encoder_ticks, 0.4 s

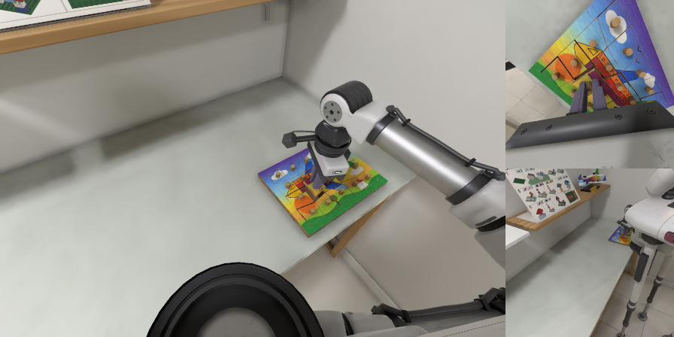R joints 102 97 -80 127 102 -94 -61, 537 -228 59, 0 0 -100, 100 -5 0, 11. Torso joints 481. Base. Camera 245 -14 507, 62 -11 -77, -18 -98 0
3209,3150,1141,3497,3205,980,1357,11,481,0,0,2048

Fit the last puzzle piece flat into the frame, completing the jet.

3212,3150,1130,3499,3198,987,1355,0,480,0,0,2048
